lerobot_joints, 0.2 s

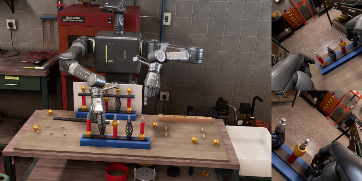R joints 87 8 -92 53 63 -53 46, 677 1 991, 4 6 -100, 98 17 5, 28, tips 15 22 124, 23 65 126, 6 65 126, -10 43 56, -22 42 51. L joints 97 50 -87 99 70 -68 56, 554 206 1093, 0 -14 -99, -100 0 0, 71, tips 15 13 123, 15 -104 124, 6 -43 75, -10 -40 66, -21 -39 59. Torso joints 344. Base. Camera 2193 250 1755, -93 -6 -35, -7 100 3
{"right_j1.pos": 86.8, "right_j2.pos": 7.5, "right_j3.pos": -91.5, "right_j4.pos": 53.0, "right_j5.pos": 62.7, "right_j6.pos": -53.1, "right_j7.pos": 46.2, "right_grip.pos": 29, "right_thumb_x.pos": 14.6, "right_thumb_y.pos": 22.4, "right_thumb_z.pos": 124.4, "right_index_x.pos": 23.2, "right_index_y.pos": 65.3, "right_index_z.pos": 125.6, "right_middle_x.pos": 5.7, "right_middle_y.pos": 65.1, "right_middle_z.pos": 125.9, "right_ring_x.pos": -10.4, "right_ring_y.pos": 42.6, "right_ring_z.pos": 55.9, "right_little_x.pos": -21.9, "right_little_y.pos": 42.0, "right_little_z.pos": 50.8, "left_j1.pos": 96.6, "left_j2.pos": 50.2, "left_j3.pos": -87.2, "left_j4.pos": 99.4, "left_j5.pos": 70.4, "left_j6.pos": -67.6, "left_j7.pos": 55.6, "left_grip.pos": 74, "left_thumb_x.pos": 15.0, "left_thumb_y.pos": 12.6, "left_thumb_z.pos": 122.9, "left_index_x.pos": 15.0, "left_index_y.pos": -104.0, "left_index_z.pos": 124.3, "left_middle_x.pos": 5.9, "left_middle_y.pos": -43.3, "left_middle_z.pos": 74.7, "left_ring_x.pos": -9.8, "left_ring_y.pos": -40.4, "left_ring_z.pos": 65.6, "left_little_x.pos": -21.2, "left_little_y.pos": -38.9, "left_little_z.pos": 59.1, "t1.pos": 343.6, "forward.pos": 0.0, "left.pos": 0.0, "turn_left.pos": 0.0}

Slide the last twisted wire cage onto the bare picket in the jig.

{"right_j1.pos": 85.7, "right_j2.pos": 7.3, "right_j3.pos": -91.7, "right_j4.pos": 52.5, "right_j5.pos": 61.8, "right_j6.pos": -52.2, "right_j7.pos": 46.6, "right_grip.pos": 14, "right_thumb_x.pos": 15.1, "right_thumb_y.pos": 35.0, "right_thumb_z.pos": 121.6, "right_index_x.pos": 22.8, "right_index_y.pos": 59.9, "right_index_z.pos": 124.5, "right_middle_x.pos": 5.6, "right_middle_y.pos": 58.9, "right_middle_z.pos": 123.8, "right_ring_x.pos": -10.1, "right_ring_y.pos": 42.5, "right_ring_z.pos": 56.0, "right_little_x.pos": -21.6, "right_little_y.pos": 41.9, "right_little_z.pos": 50.8, "left_j1.pos": 96.6, "left_j2.pos": 50.3, "left_j3.pos": -87.2, "left_j4.pos": 99.4, "left_j5.pos": 70.4, "left_j6.pos": -67.6, "left_j7.pos": 55.6, "left_grip.pos": 74, "left_thumb_x.pos": 15.3, "left_thumb_y.pos": 11.9, "left_thumb_z.pos": 123.5, "left_index_x.pos": 14.9, "left_index_y.pos": -105.3, "left_index_z.pos": 123.7, "left_middle_x.pos": 6.0, "left_middle_y.pos": -43.2, "left_middle_z.pos": 74.7, "left_ring_x.pos": -9.9, "left_ring_y.pos": -40.4, "left_ring_z.pos": 65.4, "left_little_x.pos": -20.9, "left_little_y.pos": -39.0, "left_little_z.pos": 59.2, "t1.pos": 343.7, "forward.pos": 0.0, "left.pos": 0.1, "turn_left.pos": 0.0}
